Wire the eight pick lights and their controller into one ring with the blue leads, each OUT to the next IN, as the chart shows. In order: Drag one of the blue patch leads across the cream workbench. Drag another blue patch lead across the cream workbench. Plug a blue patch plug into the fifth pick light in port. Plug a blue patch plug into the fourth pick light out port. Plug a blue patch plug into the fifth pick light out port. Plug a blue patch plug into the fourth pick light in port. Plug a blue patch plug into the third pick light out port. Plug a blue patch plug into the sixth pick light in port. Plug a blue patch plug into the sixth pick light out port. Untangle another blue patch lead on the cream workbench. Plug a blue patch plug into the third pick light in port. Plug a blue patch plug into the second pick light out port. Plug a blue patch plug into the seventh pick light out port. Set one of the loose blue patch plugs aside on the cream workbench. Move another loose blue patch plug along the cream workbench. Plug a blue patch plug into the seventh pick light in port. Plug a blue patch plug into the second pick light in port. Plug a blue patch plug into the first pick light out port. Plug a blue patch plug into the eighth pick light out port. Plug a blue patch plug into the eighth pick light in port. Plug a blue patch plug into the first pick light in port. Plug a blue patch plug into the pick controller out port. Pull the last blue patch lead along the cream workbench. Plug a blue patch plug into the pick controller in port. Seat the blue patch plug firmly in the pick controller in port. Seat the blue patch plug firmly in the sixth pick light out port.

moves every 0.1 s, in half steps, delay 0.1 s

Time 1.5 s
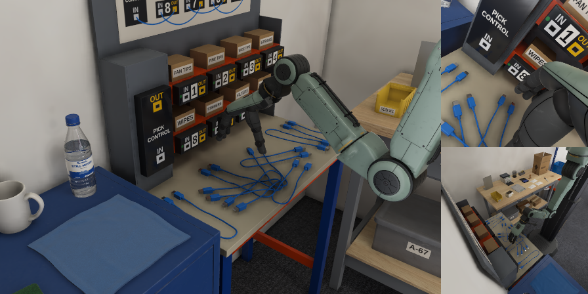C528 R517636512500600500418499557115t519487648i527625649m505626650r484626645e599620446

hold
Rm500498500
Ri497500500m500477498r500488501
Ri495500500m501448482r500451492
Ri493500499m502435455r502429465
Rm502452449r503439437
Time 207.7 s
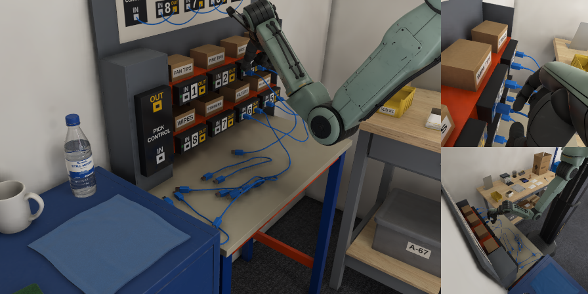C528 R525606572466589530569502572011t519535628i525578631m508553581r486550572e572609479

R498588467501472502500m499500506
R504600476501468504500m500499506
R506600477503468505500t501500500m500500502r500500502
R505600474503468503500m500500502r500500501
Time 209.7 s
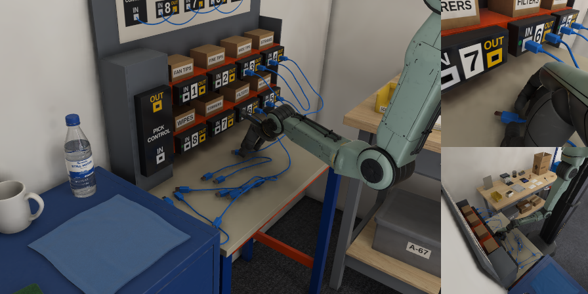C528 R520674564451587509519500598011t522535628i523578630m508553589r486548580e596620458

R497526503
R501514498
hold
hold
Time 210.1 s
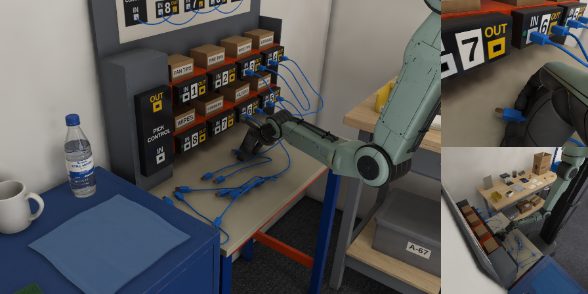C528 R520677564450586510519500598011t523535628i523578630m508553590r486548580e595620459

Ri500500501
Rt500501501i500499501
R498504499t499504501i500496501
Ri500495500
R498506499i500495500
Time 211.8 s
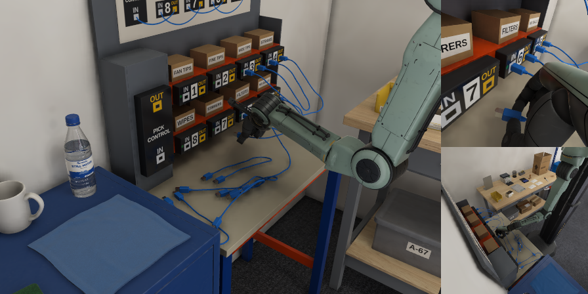C528 R522658563465589531543486589001t523540628i524568631m508553582r486548573e594620455

R508462492532506481500
R508464492532506481500m500500497r500501497
R510464494532506481500m500501497r500501497
R510464494531506483500
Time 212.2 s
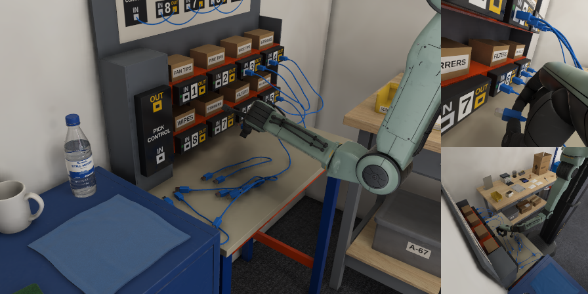C528 R525649562479582552543460581001t523540628i524568631m508553578r486550570e595620452

R508462494531506483500r500501498
R508462494530508481500
R505464495530508481500
R503464497532506481500
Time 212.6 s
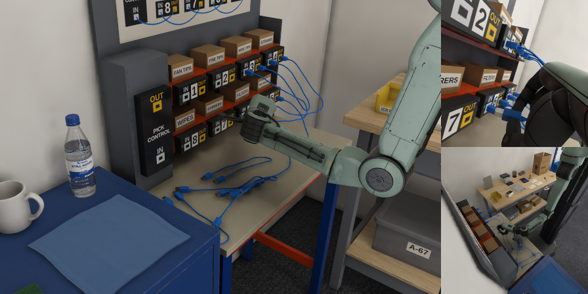C528 R528640561493570571540437567001t523540628i524568631m508554576r486551567e594620451

R500464500531506483500
R498464501531506483500
R498462501532506481500
R497464503532506481500t502517491i504483489m500500499r500501500
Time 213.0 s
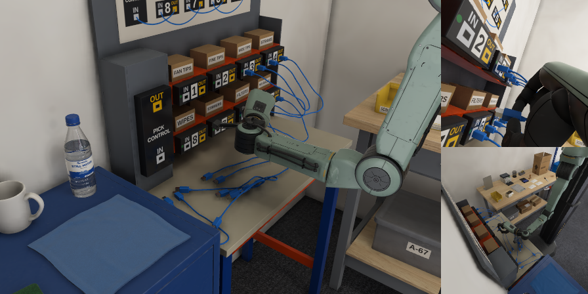C528 R528631562505552586532418548001t523540628i524568631m508554576r486551567e592620452

R495464505529506483500t502519490i504482488
R495464505529506483500
R497464505531506483500t501515492i503485491
R497464505531506483500
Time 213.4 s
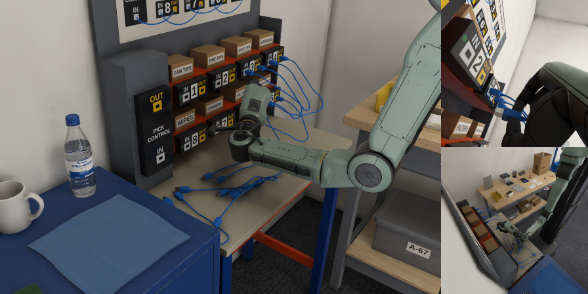C528 R528622563515529594521406526001t523540628i525568631m508554575r486552567e587619455

R494464507529506483500t501511495i502488493r500500499
R492466508529506483500
R489468511529506485500t500508496i498491495
R476482521520504489500t501508496
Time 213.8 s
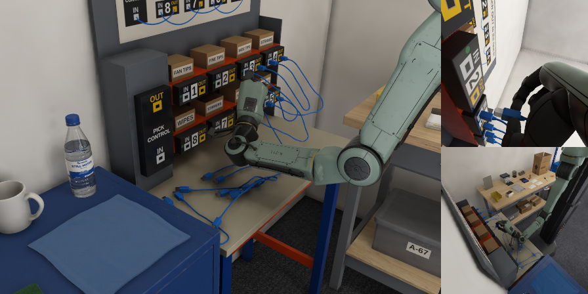C528 R526613564521505598509400503001t523541628i527568631m508554575r486552566e582617460

R466496528510502494500r500500501
R478500519t502510496
R494500507
Rt501509496
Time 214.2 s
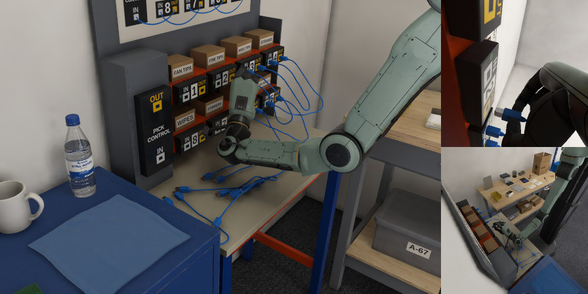C528 R521612569523497597505400495002t523540628i524568631m508554575r486552567e575614466

Ri502492495
hold
hold
R498502501
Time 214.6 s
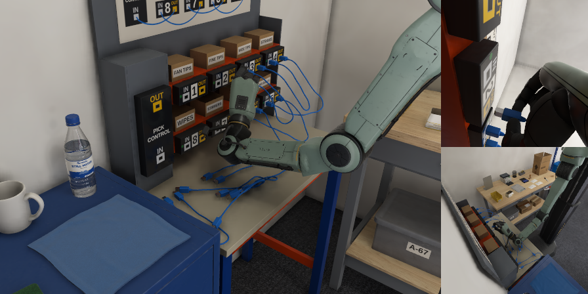C528 R522611569523497597505400496001t523540628i525568631m508554575r486552567e576614466

R498502499
hold
hold
hold
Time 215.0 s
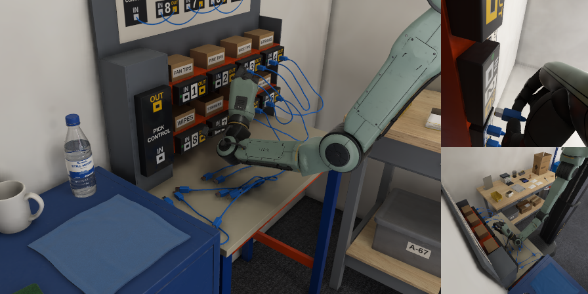C528 R521612569523497597506400496001t523540628i525568631m508554575r486552567e575614466

R499498504502500499500
R498498508507500498500
R497498510508500500500
R496496509508500500500
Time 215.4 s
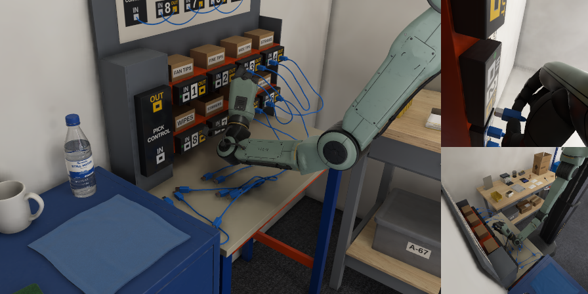C528 R521611570523493597505400492001t523540628i525568631m508554575r486552567e573613468

R494496507
R492498508502500499500
R490498508
R490500506
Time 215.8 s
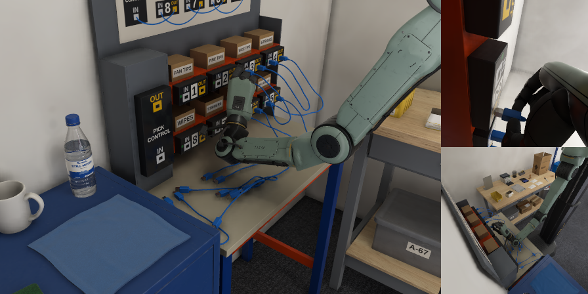C528 R519611572523490597504401489001t522540628i525568631m508554575r486552567e571611471

R493500504t502510496i501490495
Rt503511496i502489494
Rt503513494i502487492
Rt504515493i503485491
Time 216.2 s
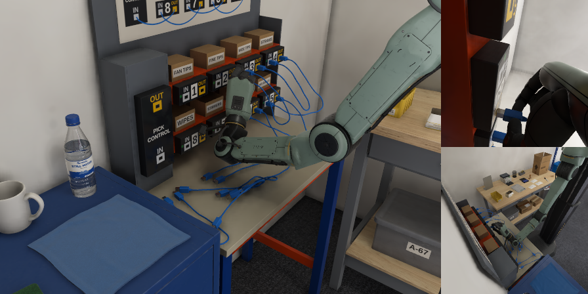C528 R519611572523490597504401489001t521540628i525568631m508554575r486552567e570611471

Rt504518491i503483489
R505500497t504519491i504482489
R513500491i503481489
R510500492t503518492i502482490
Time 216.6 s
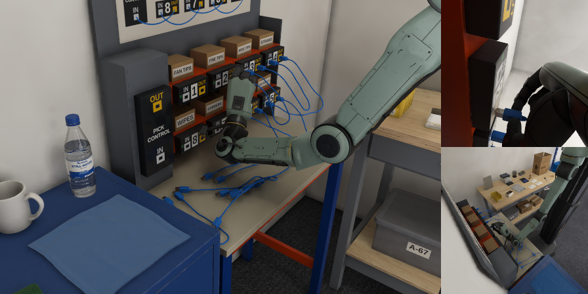C528 R520611571523490597504401489001t522541628i525568631m508554575r486552567e572612470

Rt503514494i502486492r500500499
Rt503509496i502490494m500501499
Ri502491495
hold
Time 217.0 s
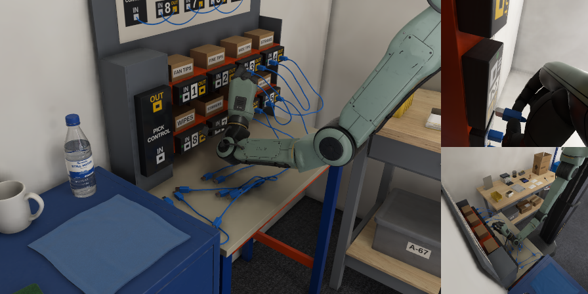C528 R521611570523490597504401489002t523540629i525568631m508555575r486552566e572612469

Rm500500501r500500501
R502498499
hold
hold
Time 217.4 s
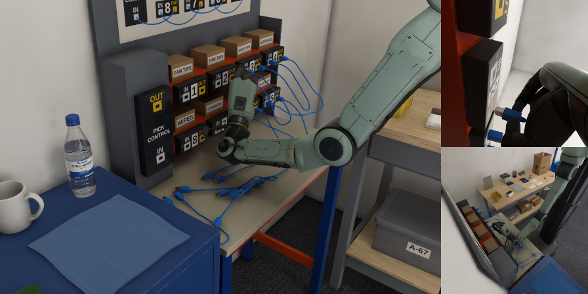C528 R521610570523490597504401489002t523540629i525568631m508555575r486552567e573612469

hold
R499500502499500498500
R498500501497502495500
R498500499496502493500
R496500501496502493500
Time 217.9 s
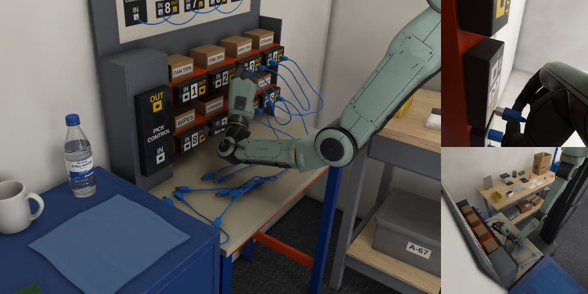C528 R521610570523491597501400490002t523540629i525568631m508555575r486552567e574613468

R495500503497502495500
R492500506
R490502506
R490500506
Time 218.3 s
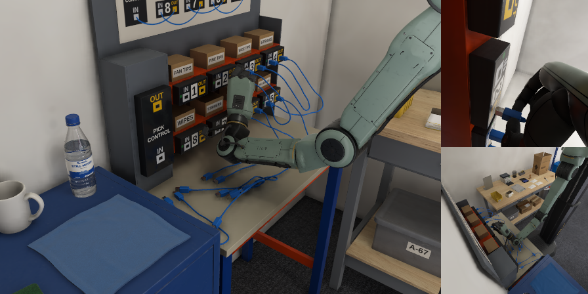C528 R519611571524492597498400492002t523540629i525568631m508555575r486552567e572612469

R493498504t501510495i502490494
R495500505t502512495i502488493
Rt503514494i503486492
Rt503516493i503484491
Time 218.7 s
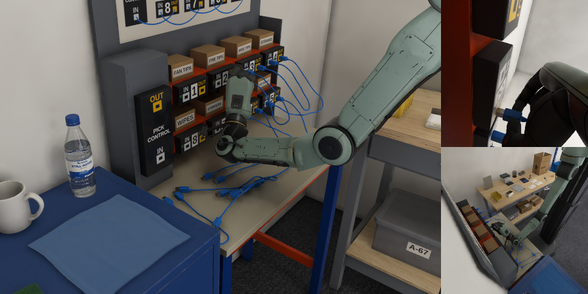C528 R519610571524492597498400492002t522540628i524568631m508555575r486552567e572612470

Rt504518491i504483489
Rt504519490i502481487
hold
Ri504481488
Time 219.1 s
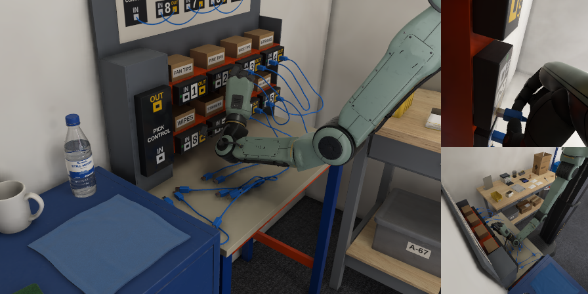C528 R519611571524492597498400492001t522541628i524568631m508555575r486552567e572612470

hold
hold
hold
hold
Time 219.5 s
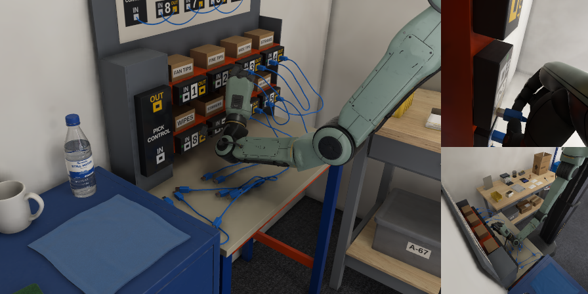C528 R519610571524492597498400492001t522541628i525568631m508555575r486552567e572612470

hold
hold
hold
R505500497
R513500491
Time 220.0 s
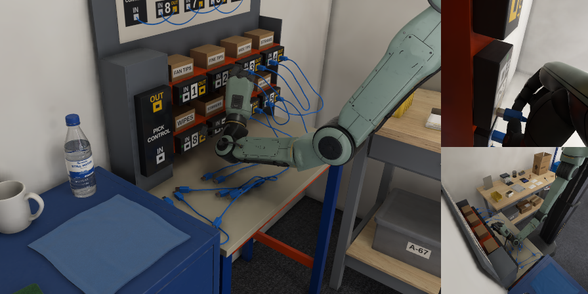C528 R519610571524492597498400492001t522541628i525568631m508555575r486552567e573612469

R512500493t504518491i503482488
Rt503514494i502486492m500500499r500500499
Rt503509496i501490494
hold
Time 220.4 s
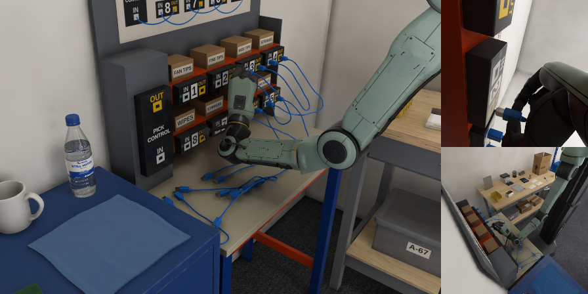C528 R521610570524492597498400492002t523540629i524568631m508555575r486552567e574613468

Rt502509496i502491495
Rm500500501r500500501
hold
R500500500499500498500
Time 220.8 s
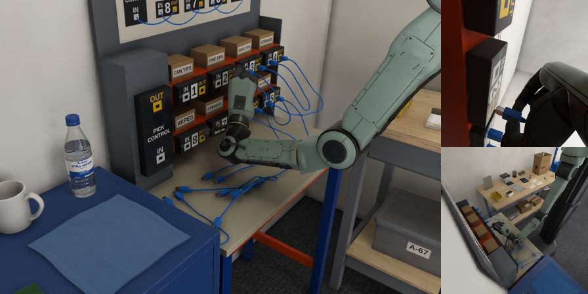C528 R521611570524492597498400492002t524540629i525568631m508555575r486552567e574613468

R498500499495500495500
R498500499495500495500
R498498499496498493500
R498500501496498493500
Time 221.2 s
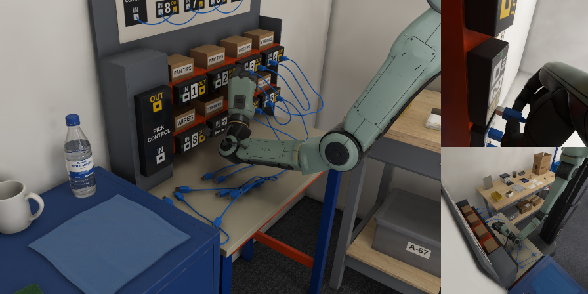C528 R520611570524494597495400495002t524540629i525568631m508555575r486552567e577614466

R495500505
R492500506499500498500
R490500508
R492500506
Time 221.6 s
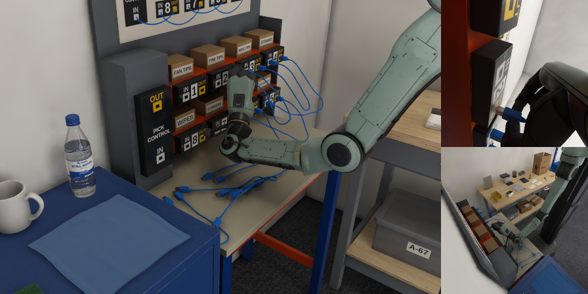C528 R519611571523495597491400497002t524540629i525568631m508555575r486552567e576614466

Rt502510496i502490494
Rt502512495i502488493
R495502505t502514494i502486492
Rt503516493i503485491
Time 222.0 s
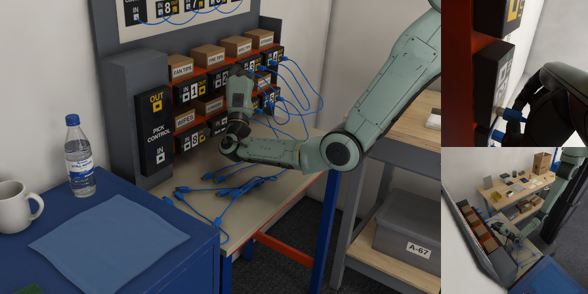C528 R519611571523495597491400497002t523540628i524568631m508555575r486552567e576614467

Rt503518491i504483489
Rt503520490i504481488
R502500501
R510500494
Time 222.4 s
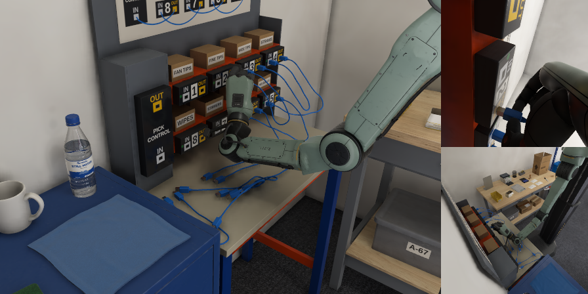C528 R519611571523495597492400497002t523540628i525568631m508555575r486552567e576614466

R513500491t503518491i503483489
Rt502514494i502486492m500500499r500500499
R503498497t502509496i501490494
Ri501491495
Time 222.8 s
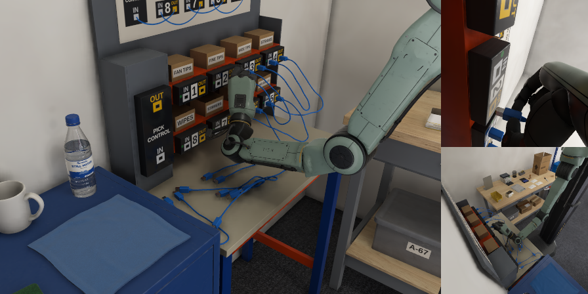C528 R520611570523495597492400497002t523540629i524568631m508555575r486552567e578615465

hold
Rm500500501r500500501
hold
R498500501501498502500
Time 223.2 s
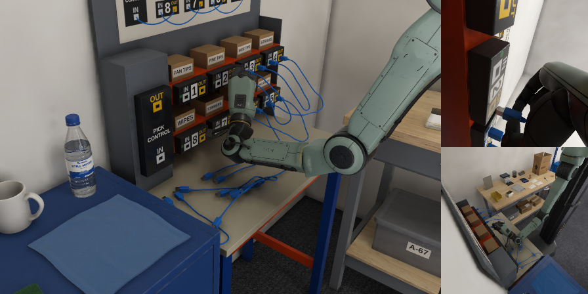C528 R520611570523495597491400497002t523540629i524568631m508555575r486552567e578615465

R495500503503498505500
R493500504503500505500
R488500505
R490500508499500502500
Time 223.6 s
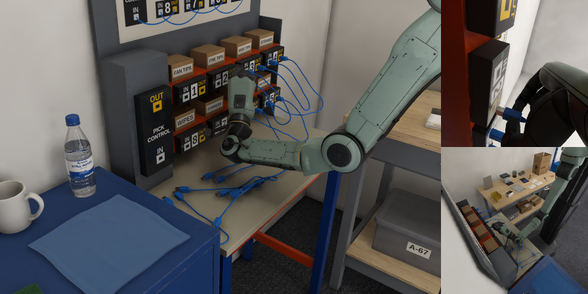C528 R519611571522494597494400495002t523540629i524568631m508555575r486552567e575614467

R492500508
R495498505
Rt501511495i502489494
Rt502513494i503487492
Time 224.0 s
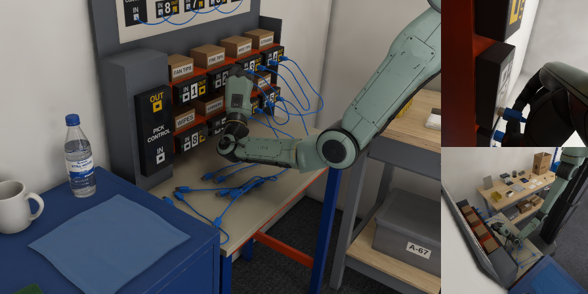C528 R518611572522494597495400495002t523540629i524568631m508555575r486552567e574613468

Rt502515493i503485491
Rt503517492i503484490
Rt503518491i502482488
Rt503519490i501481487
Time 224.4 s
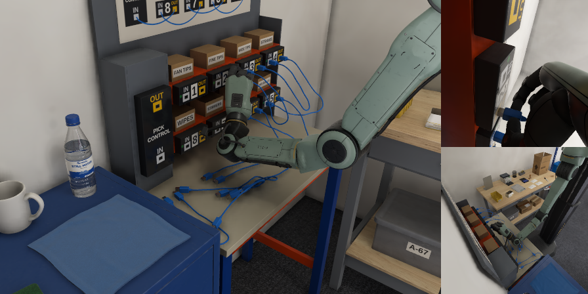C528 R518610572522494597495400495001t523541628i527568631m508555576r486552567e574613468

hold
hold
hold
hold
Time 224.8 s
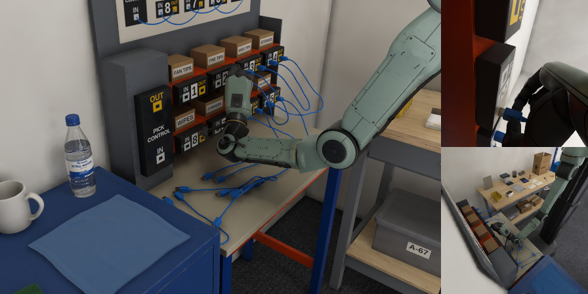C528 R518611572522494597495400495001t522541628i525568631m508555576r486552567e574613468

hold
R497500503502498501500
R495502505501496502500
R492502506501496504500
R492502506501496504500
R492502506501496504500
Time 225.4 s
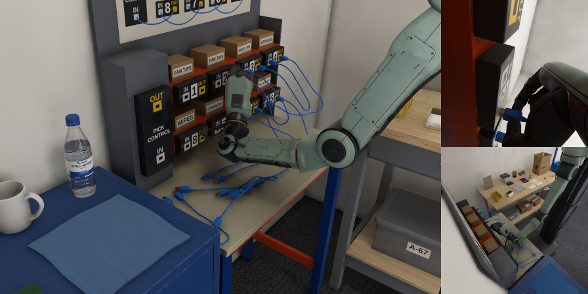C528 R517611572520494598498400494001t522541628i525568631m508555576r486552567e573613469

R490500506501496504500
R490500508501496502500
R488502507501496502500
R487502509501496504500
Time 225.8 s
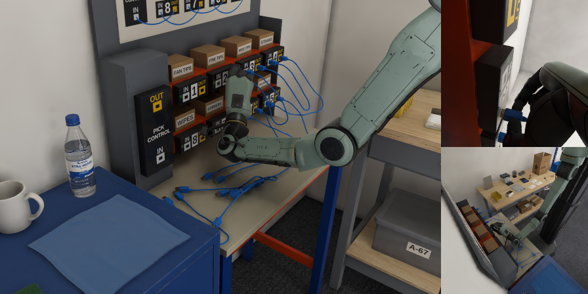C528 R517611573517493598501400493001t522541628i525568631m508555576r486552567e573612469

R485502509501496504500
R483502510501496504500
R483502510501494502500
R487502509501496502500
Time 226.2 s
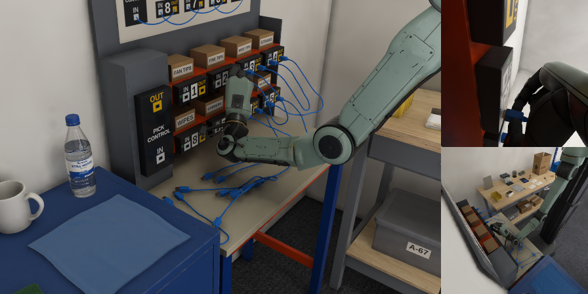C528 R515611573514493599505400492001t520541628i525568631m508555576r486552567e571611471

R487502509499496504500
R485502510499496504500t507519491i503481488
R482502512501496502500t504519490
hold
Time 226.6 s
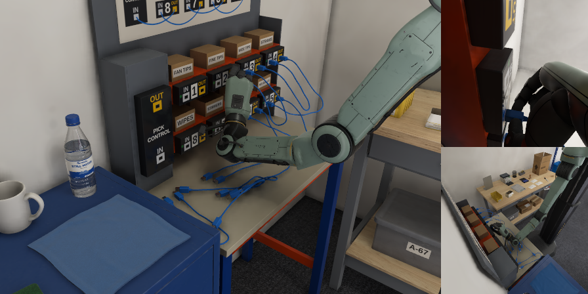C528 R515611574512492599508401491001t520541628i525569631m508555576r486552567e570611472

R485502510500498500500
hold
hold
R495500505t505514494i502484491
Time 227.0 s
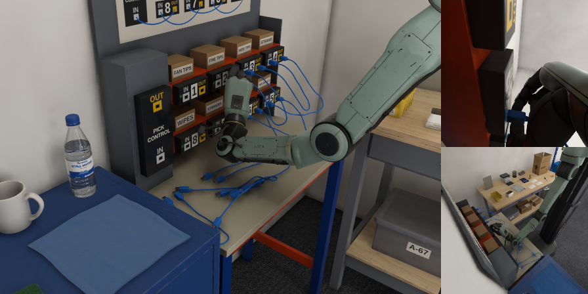C528 R514611574511492599509401491001t518542627i525569632m508555576r486552567e570611472

R498500501t502505498i501494497
R498500501t499500500i498500500
R497502497t499499500i495502500
R502502478t500499500i498502500
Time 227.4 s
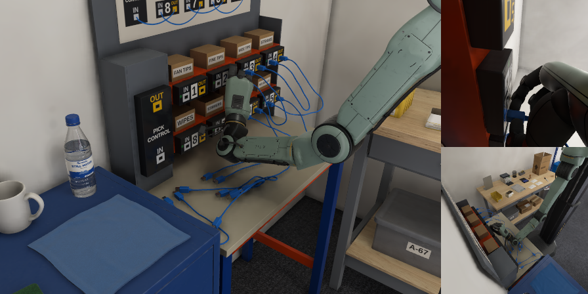C528 R514611574510492599509401491002t517541628i526569632m508555576r486552567e571611471

R508502454498500501500t500499500
R511500449488500507500t500497500i499503499
R507498458478500513500t502493501i499508499m500499504r500498503
R502498469473500516500t503493501m500499507r500497507
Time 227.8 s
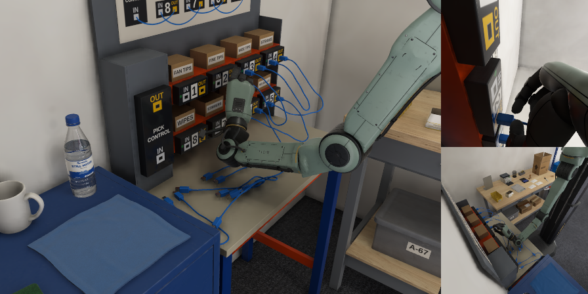C528 R516612565511499599512401498005t517539628i525572631m508555576r486552567e578616462

R500500477470500519500t504496500i499505499m500500507r500497508
R501500482468502519500t503500500m500500507r500498508
R500498484468502519500i499500500m500499506r500500505
R501498482468500519500m500499505r500500504
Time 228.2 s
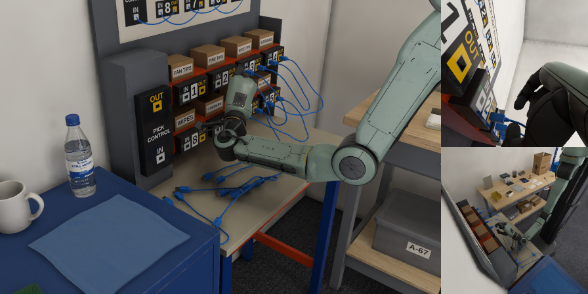C528 R516612560509523597526406520013t522534628i524578630m508554584r486548577e581617456

R501500482468500519500m500499504
R500500484470500519500
R502498484469500517500
R502498484469500517500
